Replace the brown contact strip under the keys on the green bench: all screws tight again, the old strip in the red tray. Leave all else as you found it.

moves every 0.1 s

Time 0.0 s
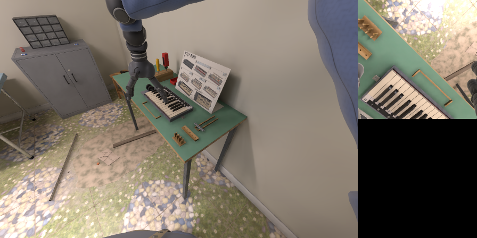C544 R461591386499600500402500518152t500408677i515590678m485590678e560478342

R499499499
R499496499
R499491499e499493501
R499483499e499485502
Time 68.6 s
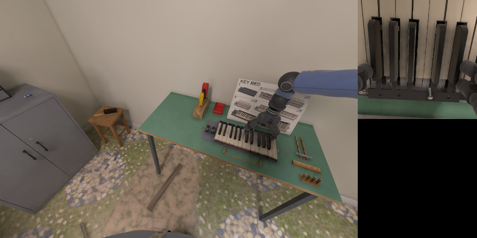C543 R624660388500600500408500540126t500423677i515571678m485571678e671530303

hold
hold
R499499501501500499500
hold
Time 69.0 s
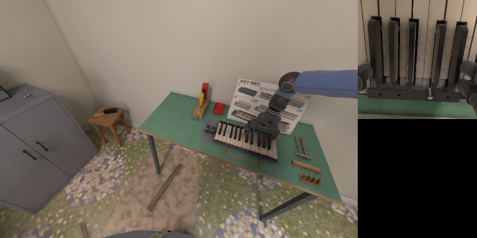C543 R624660388501600501408500540126t500423677i515571678m485571678e672529303

R499499500
hold
R499499500
hold
R499499500501500500500
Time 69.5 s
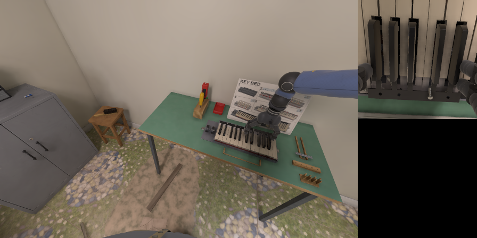C543 R624660388501600502408500540126t500423677i515571678m485571678e672529302

hold
hold
R498499500500500499500
hold
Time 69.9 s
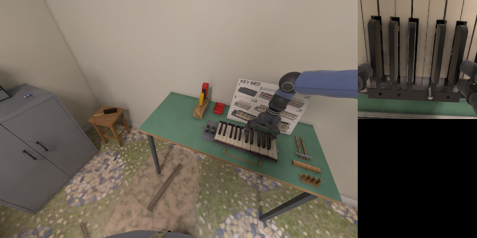C543 R624660388501600503408500540126t500423677i515571678m485571678e672529302

R499499500501500500500
R499499500501500500500
hold
R499497500
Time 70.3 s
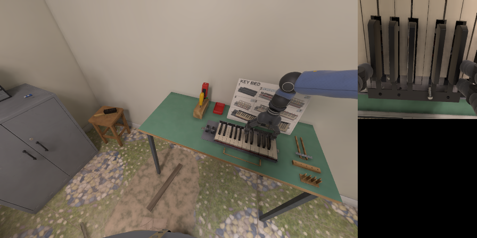C543 R624659388501600504408500540126t500423677i515571678m485571678e673529302

R499493500498500500500
R499488500497500501500
R499483500497500501500
R500482500
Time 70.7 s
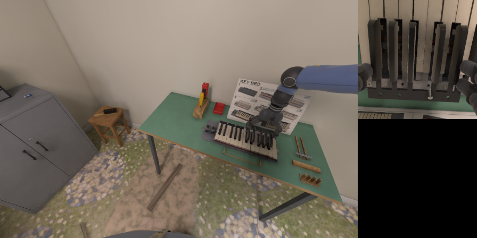C543 R624653388500600500408500540126t500423677i515571678m485571678e672527302

R499489501
hold
hold
hold
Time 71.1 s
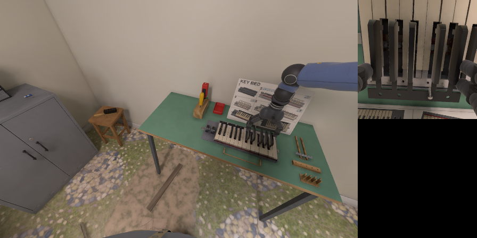C543 R624652388500600500408500540126t500423677i515571678m485571678e672526301

R491491501499495500500e499493499
R481483502499487500500e494487504
R467482503498477500500e488486512
R457487504497470500500e481487521
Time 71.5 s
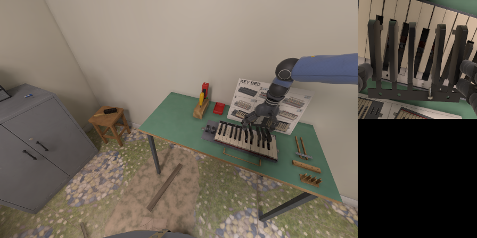C543 R613646389500600498401501515126t500423677i515571678m485571678e667521306

R452492506496466499500e476488527
R451495506496465499500e474489528
R452497505497466500500e472489527
R453497505497466500500e472489525
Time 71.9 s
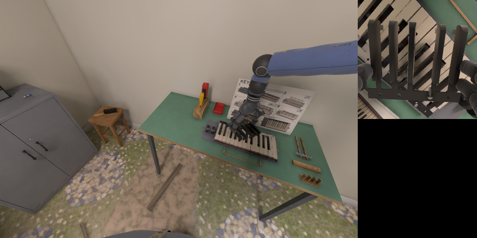C543 R592644391504600494408501462126t500423677i515571678m485571678e654514320

R454497505497466500500e471490524
R457497505497466500500e470489522
R457496504497466499500
R454496504498466498500
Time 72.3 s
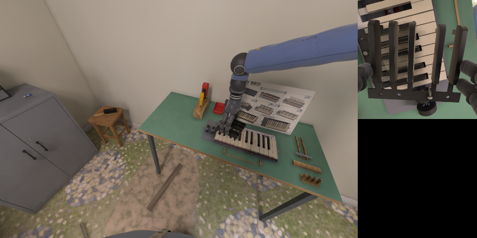C543 R573642393509599493440500420126t500423677i515571678m485571678e637509332

R452498503499467498500
R453501501500467497500e464489519
R454504498500467497500e465488516
R454505497500467498500e467491514
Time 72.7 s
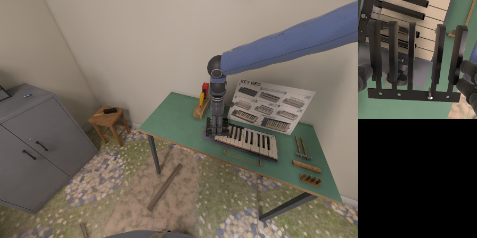C543 R552643393516599499488501401126t500423677i515571678m485571678e618504342

R454507495501467498500
R455508494501468498500
R455509494501468498500
R455509493501467498500e468495509
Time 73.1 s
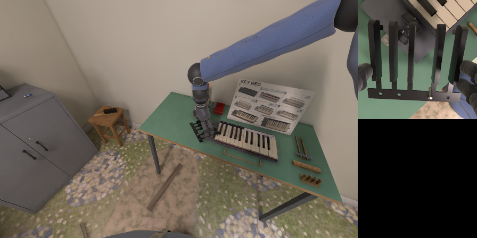C543 R533647390517598509538501408126t500423677i515571678m485571678e601502349

R456511492502467498500e469495508
R456512492502468498500
R456514492501468498500
R457517493501468498500
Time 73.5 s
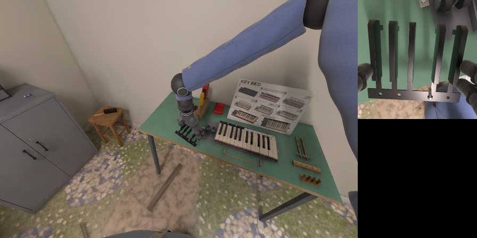C543 R513653387514597519578500438126t500423677i515571678m485571678e584501353

R464522494501473498500e476508508
R472526495501480499500e482513508
R485525497501489500500e493514506
R495522499
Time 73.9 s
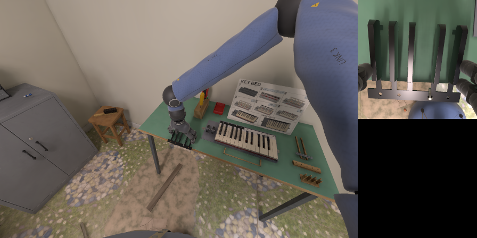C543 R504663385511597524592499460126t500423677i515571678m485571678e573507357

R500517500
R500513501
R499507501500500500500
hold
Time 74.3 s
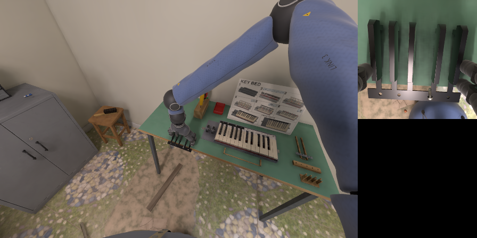C543 R503668385510597524592500460126t500423677i515571678m485571678e572511359

hold
hold
R500497501498500501500
R500493501496500502500
R503492504496500501500
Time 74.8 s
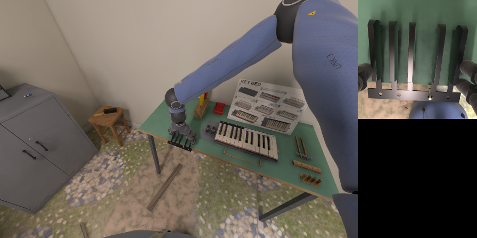C543 R504666385509597521592501460126t500423677i515571678m485571678e575510358

R506494508496500501500
R509496511
R512498513e524507498
R512500514e529515499
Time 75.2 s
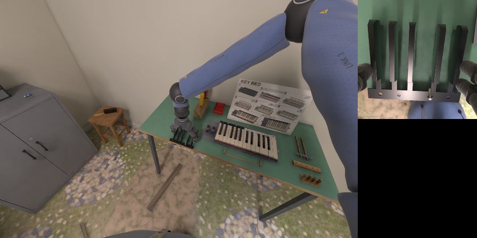C543 R508664389508598518592500460126t500423677i515571678m485571678e582511357

R513501514e525512498
R513500513
R512499513
R512500513
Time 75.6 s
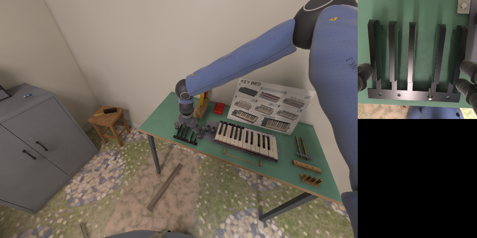C543 R514664395508598517592500460126t500423677i515571678m485571678e588514357

R512500512
R509503510
R505505507
R501507503e509508500
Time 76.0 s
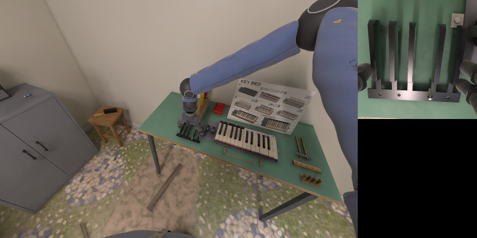C543 R518665400508598517592500460126t500423677i515571678m485571678e591515356

R499507500e512511500
Re510509500
R500502500
hold
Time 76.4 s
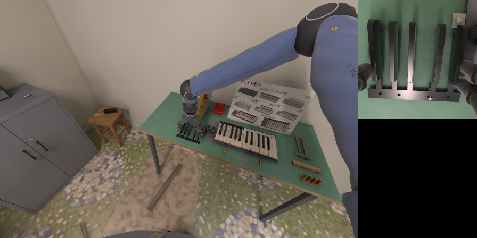C543 R518667400508598518592500460126t500423677i515571678m485571678e593519357

hold
Rt500515502i500489501m500487501
R499501500t500499500i500500501m500500501
Rt500499500i500502500m500502500
R499501500500499500500t500498500i500503500m500503500
Rt500497500i500503500m500503500
Rt500495500i500507500m500507500
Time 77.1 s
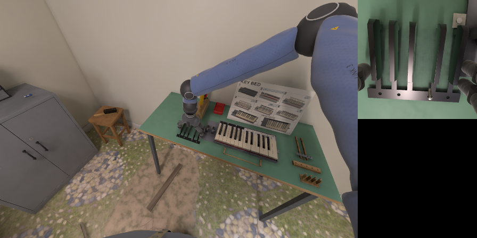C543 R518667400508598518592500460133t500419677i515575678m485575678e593519357

Rt500497500
Rt500500501
Rt500502500
hold
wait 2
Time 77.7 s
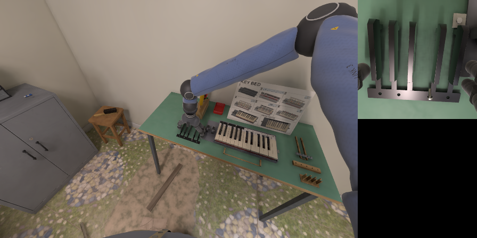C543 R518667400508598518592500461140t500418677i515581678m485581678e593519357

R499492499
R498480497
R503473496500508500500
R513474497499522501500
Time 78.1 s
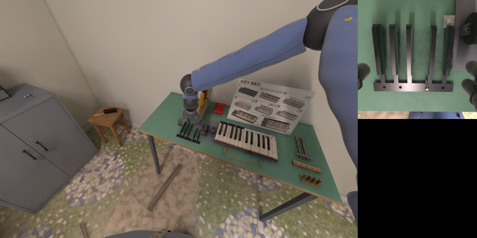C543 R520658399509598517588501452141t500418677i515581678m485581678e595514355

R521480499498532502500
R524486502498535502500e521499492
R526492503499535501500e522500492
R525494503499535501500e523505493
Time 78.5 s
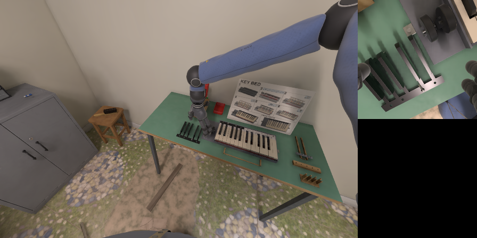C543 R531652399512599510551502414141t500418677i515581678m485581678e603513352

R525495503499534501500e526507492
R525495502499534502500e527508491
R526496502499535502500e528509490
R526496502498535502500e527509490
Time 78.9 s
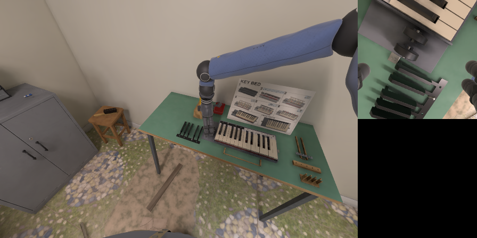C543 R543650400512599501499501400141t500418677i515581678m485581678e613516349

R526496503499535501500
R526495503500535501500
R526497502500535502500
R526498503501535501500e532508484
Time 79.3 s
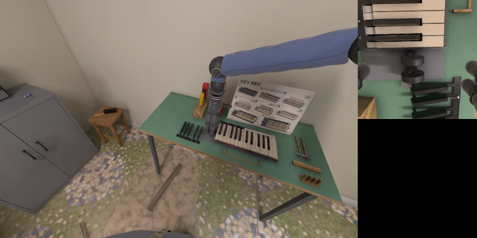C543 R555648401507600495446500416141t500418677i515581678m485581678e624521345

R528499503502535500500e525494483
R527498503503535500500e525493482
R525497502503535501500e529503481
R527497502502536501500e532509480
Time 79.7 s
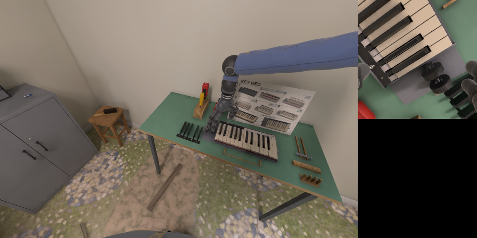C543 R567647402504600496410502457141t500418677i515581678m485581678e634520339

R527499503502536501500e530511481
R527500503502536500500
R526502503502535500500
R526503503503535500500
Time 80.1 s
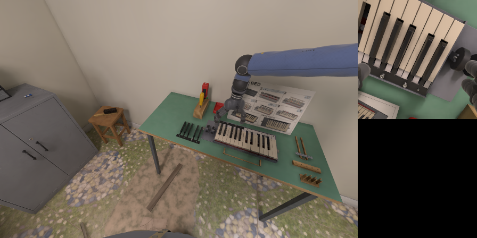C543 R579648404501600498401501511141t500418677i515581678m485581678e644525332

R523507502503531500500
R517513501502522500500e518514487
R509512501501513500500e511510492
R502506501e507503494
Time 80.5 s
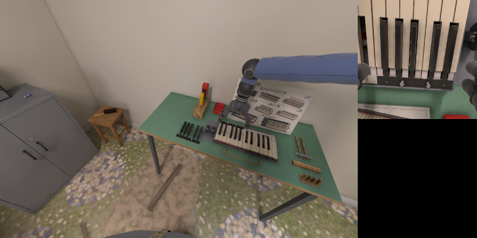C543 R586653405500600500408500540141t500418677i515581678m485581678e650531328

Re505500495
R499499499
R499499499500500500500
R499504499
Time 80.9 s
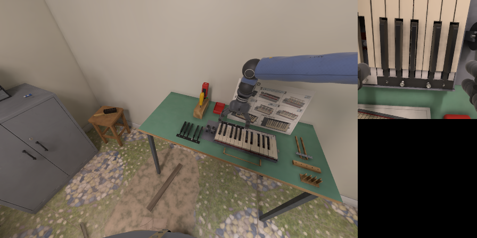C543 R586653405500600500408500540141t500418677i515581678m485581678e650530328

R499512498
R499517498
R499519499
R499516500
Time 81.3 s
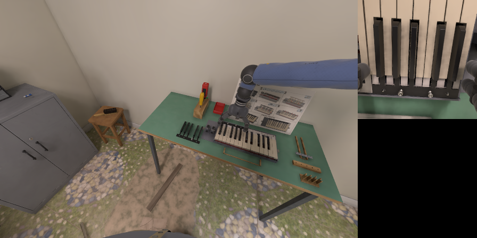C543 R586660404500600500408500540141t500418677i515581678m485581678e650534329

R499512500
R499507500
R499503500
hold
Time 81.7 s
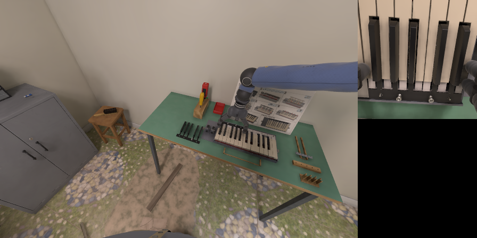C543 R586663404500600500408500540141t500418676i515581678m485581678e650537329

hold
Rt500505500i500495500m500495500
hold
Rt500505500i500495500m500494500
Rt500504500i500495500m500494500
Ri500494500m500494500
Rt500504501m500499501
Rt500500501i500498501m500499501
Rt500510503i500491502m500490502
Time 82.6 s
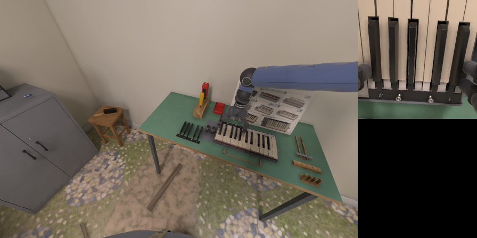C543 R586663404500600500408500540131t500421676i515575678m485575678e650537329

Rt500521503i500482502m500481502
Rt500530503i500476502m500475502
R500499500t500529502i500476502m500475502
R500496500t500529502i500475502m500475502
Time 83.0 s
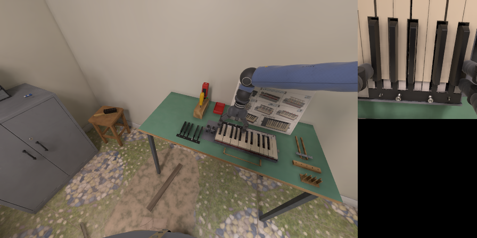C543 R586662404500600500408500540128t500424677i515574678m485574678e650536329

R500494500m500474502
R500494500
R500494500
hold
